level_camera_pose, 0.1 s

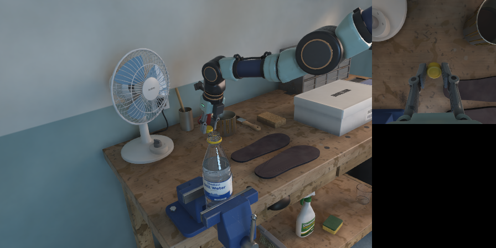R 33 439 909, -17 95 27, 86 0 51, 31. Camera 544, -5 42 91, 99 11 0
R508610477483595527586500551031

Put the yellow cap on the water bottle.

R508605477484595527586500551029
